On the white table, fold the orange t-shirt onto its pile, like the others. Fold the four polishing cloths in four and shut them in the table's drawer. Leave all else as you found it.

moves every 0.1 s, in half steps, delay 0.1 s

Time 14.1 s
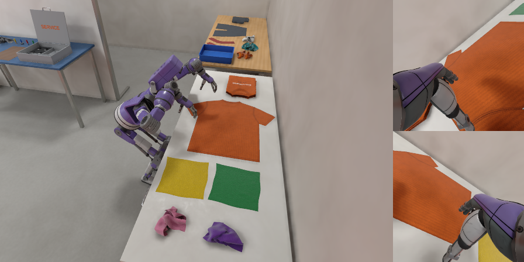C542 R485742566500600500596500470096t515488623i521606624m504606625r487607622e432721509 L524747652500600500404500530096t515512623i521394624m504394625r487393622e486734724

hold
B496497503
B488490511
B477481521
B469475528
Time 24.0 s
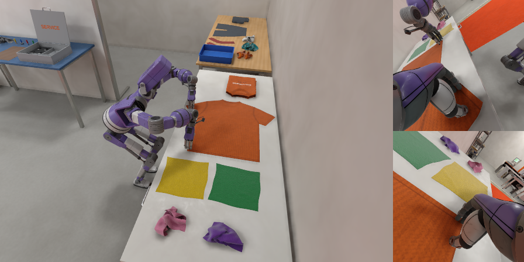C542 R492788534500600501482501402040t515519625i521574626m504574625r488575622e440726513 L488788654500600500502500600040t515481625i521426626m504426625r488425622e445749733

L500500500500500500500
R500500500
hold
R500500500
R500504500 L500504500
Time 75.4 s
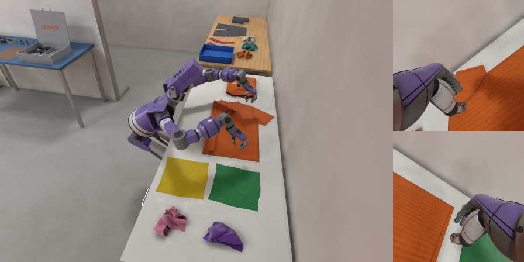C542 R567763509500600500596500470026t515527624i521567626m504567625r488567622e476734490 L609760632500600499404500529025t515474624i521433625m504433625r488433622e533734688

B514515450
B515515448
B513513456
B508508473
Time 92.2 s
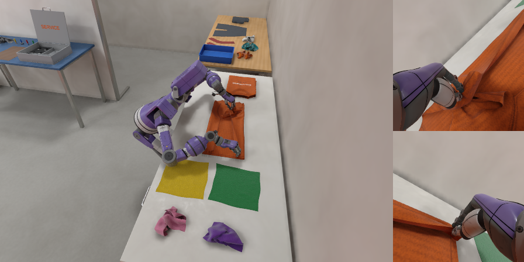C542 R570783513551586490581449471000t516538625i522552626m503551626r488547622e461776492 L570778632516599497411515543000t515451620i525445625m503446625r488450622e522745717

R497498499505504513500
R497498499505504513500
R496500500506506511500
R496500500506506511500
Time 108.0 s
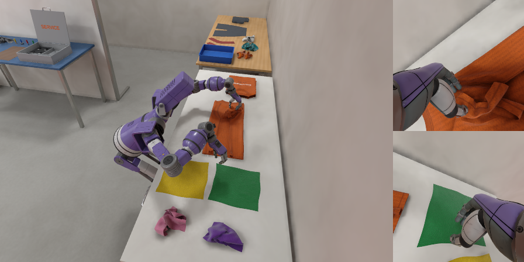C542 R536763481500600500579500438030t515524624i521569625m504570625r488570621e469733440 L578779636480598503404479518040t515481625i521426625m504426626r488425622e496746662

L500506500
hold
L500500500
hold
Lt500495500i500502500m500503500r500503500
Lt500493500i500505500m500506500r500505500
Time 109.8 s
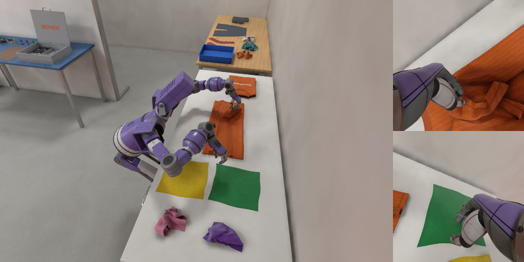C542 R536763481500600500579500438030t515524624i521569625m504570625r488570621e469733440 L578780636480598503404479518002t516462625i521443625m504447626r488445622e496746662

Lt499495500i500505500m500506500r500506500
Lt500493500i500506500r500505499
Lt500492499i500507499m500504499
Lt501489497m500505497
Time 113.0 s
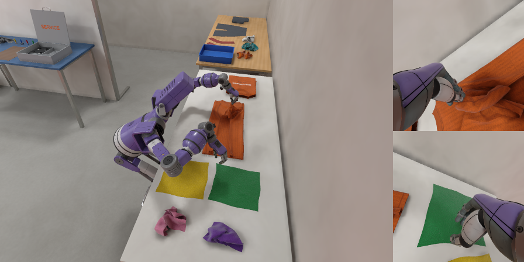C542 R536763481500600500579500438030t515524624i521569625m504570625r488570621e469733440 L575768639501600500402501519000t514454625i522451625m504451627r487453621e483744671

L462504514497500480500
L459504515495500481500
L459508515496500482500
L460510513496500482500
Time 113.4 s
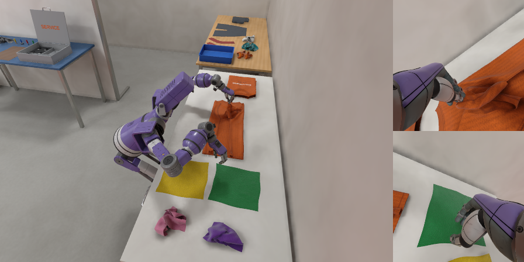C542 R536763481500600500579500438030t515524624i521569625m504570625r488570621e469733440 L567769642516599497403516519000t514454625i522451625m504451627r487453621e468745678

L462518512496500482500
L464526511496500482500
L467532510496500482500
L473532508496500484500
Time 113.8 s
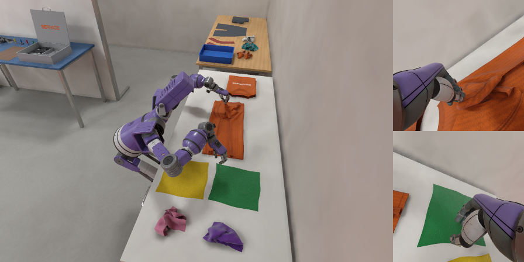C542 R536763481500600500579500438030t515524624i521569625m504570625r488570621e469733440 L560773644529595495406530518000t514454625i522451625m504451627r487453621e453744681

L481528505498500490500
L486520503498502494500
L492510503499502496500
hold
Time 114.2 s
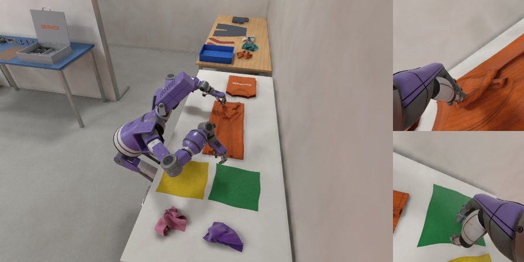C542 R536763481500600500579500438030t515524624i521569625m504570625r488570621e469733440 L556778645536593493409537518000t514454625i522451625m504451627r487453621e447743681

hold
hold
hold
L500502500
L496504501
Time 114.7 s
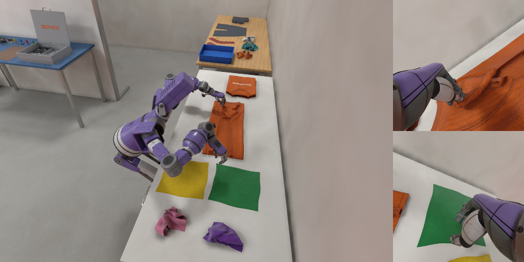C542 R536763481500600500579500438030t515524624i521569625m504570625r488570621e469733440 L556778645537593493409537518000t514454625i522451625m504451627r487453621e447743681

L492510501
L488512502
L487514505500498500500
L487514505
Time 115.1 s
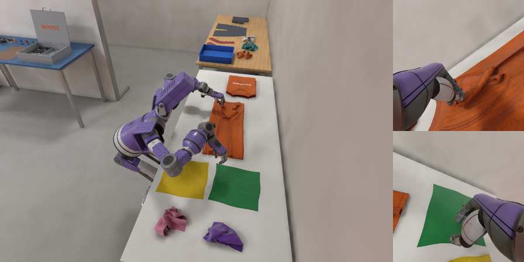C542 R536763481500600500579500438030t515524624i521569625m504570625r488570621e469733440 L554780646537593493409537517000t514454625i522451625m504451627r487453621e444742681

L487514505
L487514505
L491512503
L494508502
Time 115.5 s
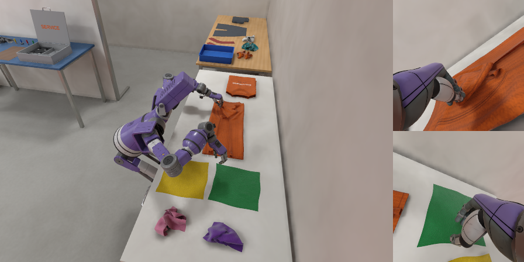C542 R536763481500600500579500438030t515524624i521569625m504570625r488570621e469733440 L551783647537593493409537517000t514454625i522451625m504451627r487453621e442742681

hold
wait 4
Lt505468483i497518491m501510493r500498501
Lt503489494i499501499m500497497r500491501
Lt501515500i499486500m499484499r499481501
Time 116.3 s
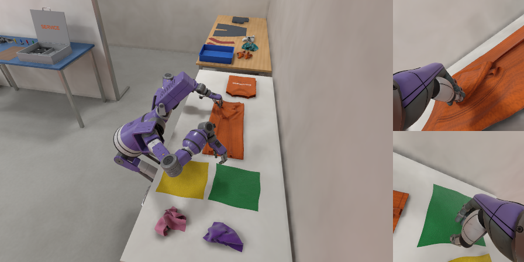C542 R536763481500600500579500438030t515524624i521569625m504570625r488570621e469733440 L551784647537593493409537517000t515454625i522449626m506450627r487452622e441742681

Lt500523500i499482499m498482499r500479500
Lt500526501i500485500m499483499
Lt499517500i500489500m500489500r501491499
Lt499507500m500495500
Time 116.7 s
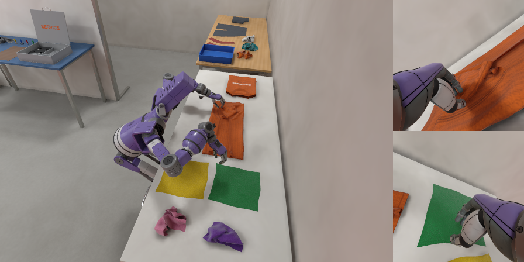C542 R536763481500600500579500438030t515524624i521569625m504570625r488570621e469733440 L551784647537593493409537517029t516475624i521431626m504431625r487431622e441742681

Lr500498500
hold
Lt500499500
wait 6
R498500505500498500500t500498500i500503500m500502500r500503500 L487490500501500504500
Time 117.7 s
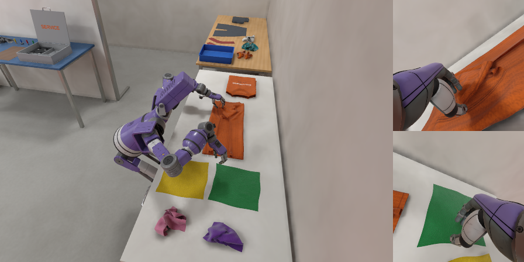C542 R536763481500600500579500438030t515524624i521569625m504570625r488570621e469733440 L551784647537593493409537517035t515478624i521429626m504428625r487428622e441742681

R495500510500494500500 L475480503502500506500e480500499
R491500516500490500500t500498500i500502500 L473468501503504509500
R488500519500486500500 L478460493503508514500
R489502521500482500500 L491454476506514515500
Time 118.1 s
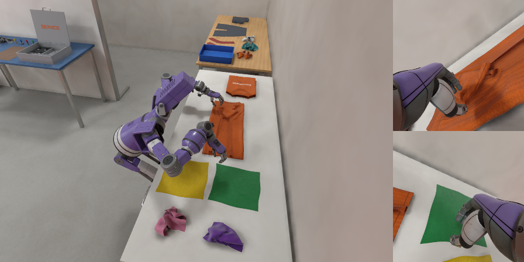C542 R534763484500600500583500444035t515522624i521572625m504572625r488573622e468733440 L546777647530595494407531520035t515478624i521429626m504428625r487428622e439741681

R487502522502480499500 L502448452507522512500
R487502522502478499500 L509448433509528512500
R487504524500478500500 L513452420509528514500
R487504524500478500500 L517462413509528514500
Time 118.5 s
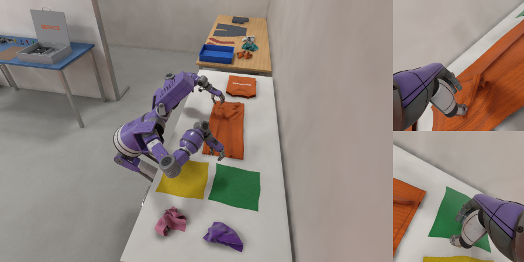C542 R531763489500600500591500457035t515522624i521572625m504572625r488573622e467733439 L547767634520598496410520539035t515478624i521429626m504428625r487428622e452742681

R487506524500478500500 L519474412509526512500
R487506524500478500500 L517484413505524509500
R489506523501480502500 L518494415504522505500
R489504523501482502500 L518500417501520504500
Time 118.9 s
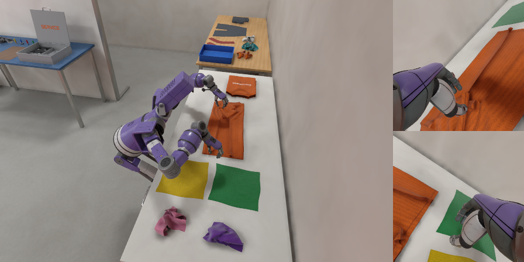C542 R529765494500600500596500472035t515522624i521572625m504572625r488573622e466734438 L550763615513599498418512555035t515478624i521429626m504428625r487428622e472745676

R490504525500482500500 L518502417501520504500e575502466
R491506527500482500500 L519502414501518504500e572496463
R490506525502482499500 L521502413503518501500
R488506526502480499500 L523504411503520503500
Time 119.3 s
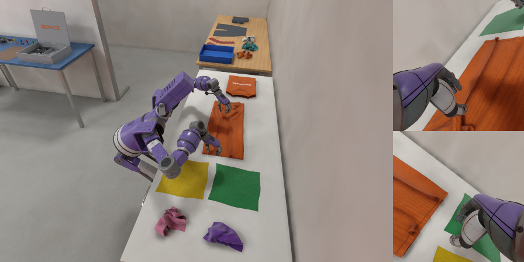C542 R527766500500600500599500485035t515522624i521572625m504572625r488573622e466735439 L554763597510600498426509567035t515478624i521429626m504428625r487428622e488745668

R490506525500482500500 L524504408501520504500
R493508526500482500500 L524504410501518504500
R491508527500482500500 L524506410501518502500
R490508525500482500500 L524506408501520502500
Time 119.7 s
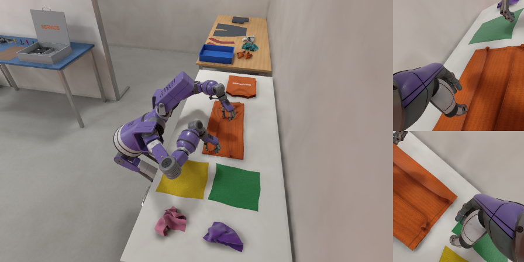C542 R524767506500600500600500499035t515522624i521572625m504572625r488573622e467736439 L559764577506600498436505577035t515478624i521429626m504428625r487428622e504746654

R492508524500482500500 L523506411501520504500e555494429
R493510526502482499500e503500501 L523506411501520504500e550492426
R493512526500480500500 L523506411501520502500e544494424
R494512524500482500500 L521506413501518502500
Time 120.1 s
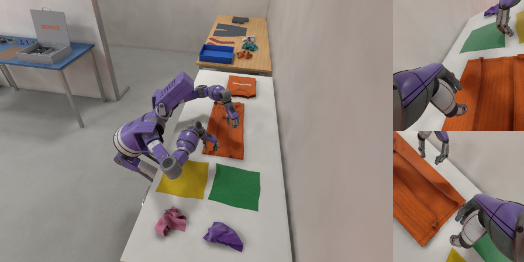C542 R523769511500600500599500513035t515522624i521572625m504572625r488573622e468736439 L564766558503600499448503586035t515478624i521429626m504428625r487428622e515745639

R494512524501482502500 L519508414501518502500
R496512523501482502500 L516508417503518501500
R496514523502482499500 L515510418503520501500
R497518520502484499500 L515516420501518502500
